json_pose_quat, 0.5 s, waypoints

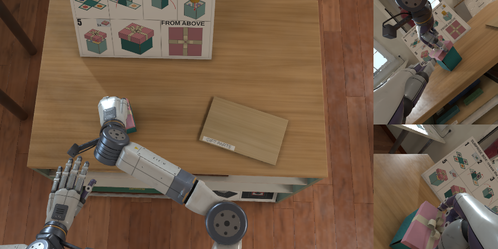R 703 59 821, 19 -9 -98, 94 29 15, 55, tips 15 -2 124, 15 93 125, 6 44 66, -10 41 59, -21 40 54. L 478 145 796, 37 -5 -93, -92 14 -37, 29, tips 56 -104 74, 27 -143 97, 5 -153 101, -17 -145 97, -40 -121 87. Base. Camera 330 -146 2023, 28 0 -96, 2 -100 1
{"right": {"position": [0.703, 0.059, 0.821], "rotation": [0.104, 0.596, 0.796, 0.019], "gripper": 0.055, "thumb": [0.015, -0.002, 0.124], "index": [0.015, 0.093, 0.125], "middle": [0.006, 0.044, 0.066], "ring": [-0.010, 0.041, 0.059], "little": [-0.021, 0.040, 0.054]}, "left": {"position": [0.478, 0.145, 0.796], "rotation": [0.125, -0.642, 0.743, -0.144], "gripper": 0.029, "thumb": [0.056, -0.104, 0.074], "index": [0.027, -0.143, 0.097], "middle": [0.005, -0.153, 0.101], "ring": [-0.017, -0.145, 0.097], "little": [-0.040, -0.121, 0.087]}, "base": [0.000, 0.000, 0.000]}

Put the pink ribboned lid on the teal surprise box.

{"right": {"position": [0.714, 0.053, 0.815], "rotation": [0.046, 0.599, 0.800, 0.011], "gripper": 0.041, "thumb": [0.015, 0.005, 0.125], "index": [0.016, 0.087, 0.126]}, "left": {"thumb": [0.056, -0.104, 0.075], "middle": [0.004, -0.154, 0.101], "little": [-0.041, -0.124, 0.084]}}
